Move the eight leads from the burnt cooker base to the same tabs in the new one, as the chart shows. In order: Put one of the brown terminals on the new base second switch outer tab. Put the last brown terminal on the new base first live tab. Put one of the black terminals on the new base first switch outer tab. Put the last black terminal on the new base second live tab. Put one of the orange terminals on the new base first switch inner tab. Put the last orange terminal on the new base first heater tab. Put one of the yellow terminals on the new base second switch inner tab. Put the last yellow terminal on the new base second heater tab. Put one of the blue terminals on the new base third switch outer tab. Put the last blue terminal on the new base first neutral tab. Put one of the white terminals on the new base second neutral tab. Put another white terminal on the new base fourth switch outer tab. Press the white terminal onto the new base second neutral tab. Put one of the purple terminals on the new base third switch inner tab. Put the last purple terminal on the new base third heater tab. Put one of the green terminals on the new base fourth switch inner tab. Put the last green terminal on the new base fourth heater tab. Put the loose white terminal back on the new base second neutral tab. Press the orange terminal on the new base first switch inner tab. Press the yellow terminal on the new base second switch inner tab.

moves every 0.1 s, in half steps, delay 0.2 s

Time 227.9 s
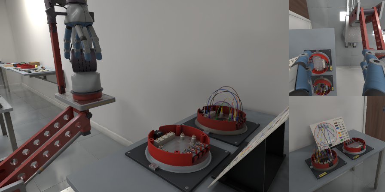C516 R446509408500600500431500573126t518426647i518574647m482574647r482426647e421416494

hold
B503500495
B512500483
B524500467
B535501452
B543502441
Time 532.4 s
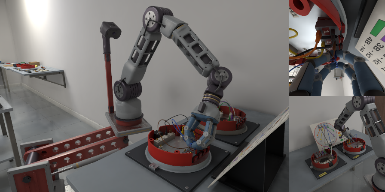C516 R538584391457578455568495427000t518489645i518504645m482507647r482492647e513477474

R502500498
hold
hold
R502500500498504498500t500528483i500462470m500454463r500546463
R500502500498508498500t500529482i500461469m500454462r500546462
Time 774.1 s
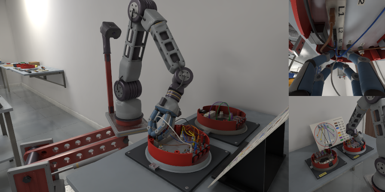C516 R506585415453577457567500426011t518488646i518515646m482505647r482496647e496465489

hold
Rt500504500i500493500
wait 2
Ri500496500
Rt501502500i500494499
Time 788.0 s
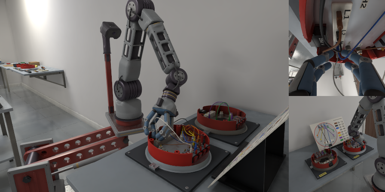C516 R506586415461576449572491431016t518486646i518518646m482529647r482477646e493464492

R498502498t500497502
R500496498t500497502
R500490500t500498502
R504480501
R507474503500500500500
R509468505504502501500
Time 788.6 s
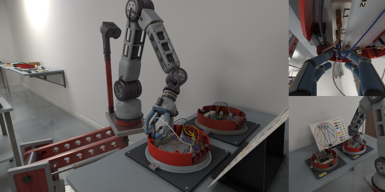C516 R506585415461576448572490431017t518484648i518517646m482529647r482477646e492463494

R511464504508504501500
R511462506514508500500
R511462506516510501500
R512464508511508502500
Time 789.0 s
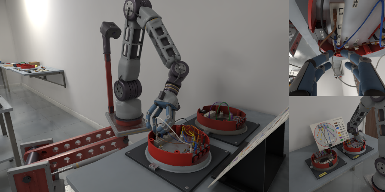C516 R508577416459578453570494429018t518484649i518517646m482529647r482477646e489462498

R512470508
R507482505502500500500
hold
hold
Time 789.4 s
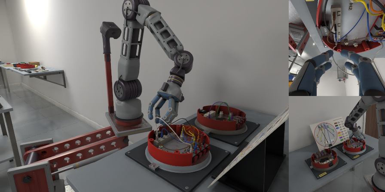C516 R510570418457581460567499426018t518484649i518517646m482529647r482477646e488461500

hold
R505488505t501510498i500497500m500496500r500503500
R512472512t501511498i500496500m500495500r500504500
R517450515t501510498i500496500m500495500r500504500
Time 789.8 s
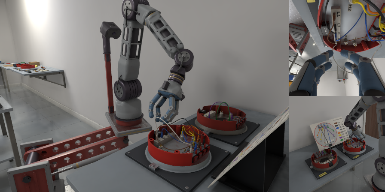C516 R510570418457581460567499426017t518484649i518517646m482529647r482477646e488461500

R521436515t500505499i500495500m500495500r500504500
R531430515498500500500i500496500m500495500r500504500
R546436518498500502500i500495500m500495500r500504500
R566454527499500504500i500495500m500495500r500504500
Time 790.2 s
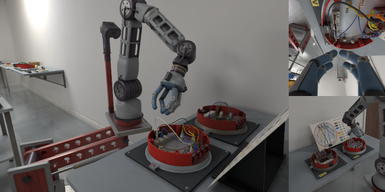C516 R515558422457581460567499426001t519496647i518513646m482523647r482482646e484460506

R580474531496500503500i500495500m500495500r500504500
R589490535496500503500i500495500m500495500r500504500
R592498537498500502500i500495500m500495500r500504500
R594500536498500502500m500495500r500504500
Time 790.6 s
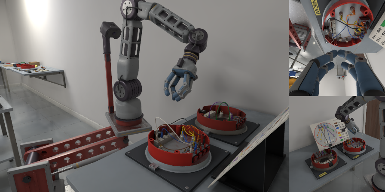C516 R530549428456579458567499426000t518495647i518509647m482518647r482486646e490461505

R596500536498500502500i500496499m500495500r500504500
R596502538498500502500m500495500r500504500
R594502538498500502500m500495500r500505500
R594500536496500503500m500495500r500505500
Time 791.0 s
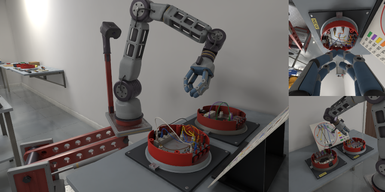C516 R550549436454578457568499426000t518494647i518507648m482512647r482491646e503464503

R594500536m500495500
R594502538498500502500t500504498i500493497m500496498r500503498
R594502536498500502500t500505498i500492497m500495498r500504498
R594504536496500503500
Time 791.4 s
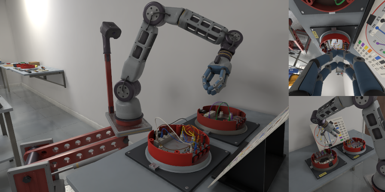C516 R571549445452576456567499426000t518494647i518507648m482508647r482494647e519470502

R592508537t500505498i500492497m500495498r500505498
R587524536498498502500
R578538531498498502500
R563560524496500503500
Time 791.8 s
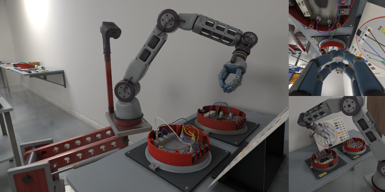C516 R591550453451574454567499426000t518494647i518506648m482507647r482495646e535480503

R544576517496500503500i500493497
R526584510t500504498
R513578504
R504564501500500500500m500496498
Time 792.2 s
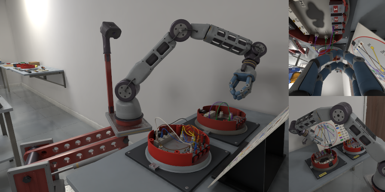C516 R603564458449572452568499426000t518494647i518506648m482507647r482495646e547491504

R500546502i500494497r500504498
R498522500
R500506500t500504498
R500500500500500500500t500503498
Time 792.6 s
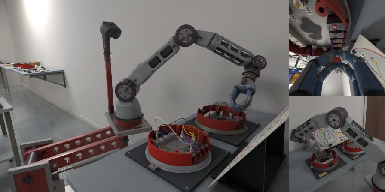C516 R604577459449571452568499426000t518494647i518506647m482507646r482495646e551494503

hold
Rt500491499i500508499
Rt500492500i500508500
hold
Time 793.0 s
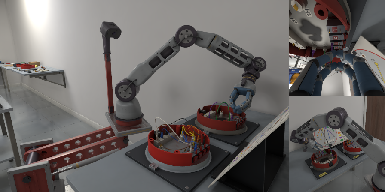C516 R604577459449571452568499426000t518494647i518506647m482507646r482495646e551494503

hold
Ri500501500
hold
Rt500501500i500499500
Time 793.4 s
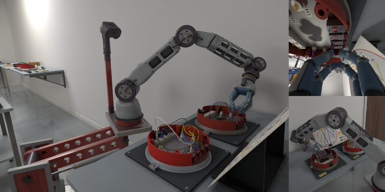C516 R604577459449571452568499426010t518487647i518513647m482507646r482495646e551494503

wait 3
R494506503
R489514506
R485520509
R485522507
R488522500
